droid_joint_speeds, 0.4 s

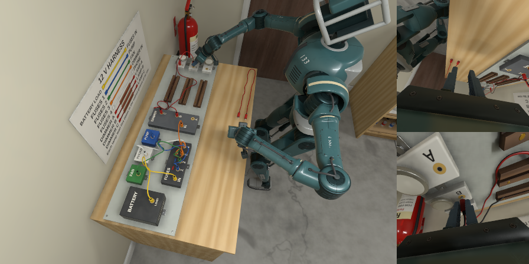R joints 72 34 -84 82 45 -67 67, 633 -195 63, 55 -9 -83, 17 98 1, 13. L joints 96 97 -106 126 118 -63 114, 311 282 148, 6 -62 -79, 100 9 1, 26. Torso joints 444. Base. Camera 375 860 1019, 11 -52 -85, -97 -22 1

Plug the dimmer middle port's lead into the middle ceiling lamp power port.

[-0.03, -0.03, 0.00, -0.08, -0.01, 0.05, -0.02, 1.00, 0.00, -0.01, 0.00, -0.01, 0.00, 0.00, 0.00, 0.76, 0.000, 0.000, 0.000, 0.000]
